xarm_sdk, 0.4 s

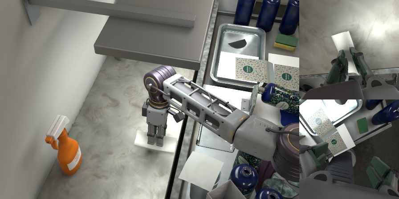R 508 4 296, 0 0 -100, 0 -100 0, 112. L 438 768 121, -14 14 -98, 69 -70 -19, 21. Camera -78 1088 1032, 56 -32 -76, -51 -86 -1
right.set_servo_cartesian([507.7, 3.9, 296.3, 179.9, 0.1, 0.0])
right.set_gripper_position(849)
left.set_servo_cartesian([437.8, 768.3, 121.1, -168.8, 0.1, 44.6])
left.set_gripper_position(156)

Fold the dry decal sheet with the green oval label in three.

right.set_servo_cartesian([507.9, 4.0, 296.2, 179.9, 0.1, 0.0])
left.set_servo_cartesian([432.3, 774.1, 117.0, -177.6, -0.2, 44.6])
left.set_gripper_position(200)
